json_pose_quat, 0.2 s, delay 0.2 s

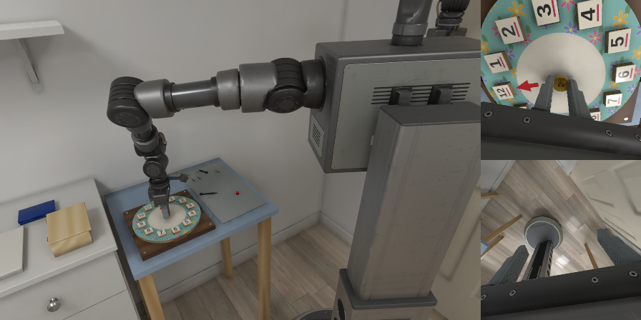R 454 -358 487, 0 0 -100, 0 -100 0, 110. L 234 653 48, 0 0 -100, -99 -11 0, 22. Camera -621 376 755, 86 -1 -50, -3 -100 -4
{"right": {"position": [0.454, -0.358, 0.487], "rotation": [0.000, 1.000, 0.000, 0.000], "gripper": 0.110}, "left": {"position": [0.234, 0.653, 0.048], "rotation": [0.002, -0.745, 0.667, -0.001], "gripper": 0.022}}

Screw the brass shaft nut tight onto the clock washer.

{"left": {"position": [0.233, 0.653, 0.048], "rotation": [0.001, -0.904, 0.427, -0.001], "gripper": 0.033}}
